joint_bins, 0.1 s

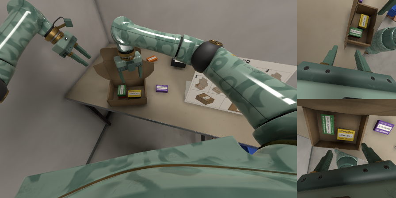R joints 86 5 -78 73 119 -121 94, 507 11 970, -4 0 -100, 24 -97 -1, 82. L joints 85 29 -59 49 133 -116 -38, 621 225 1020, -4 -48 -87, -100 9 0, 50. Torso joints 330. Base. Camera 137 -12 1350, 51 -9 -85, -17 -98 0

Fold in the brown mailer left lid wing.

131 128 132 129 132 122 117 183 128 128 128 128 128 128 128 116 128 128 128 128
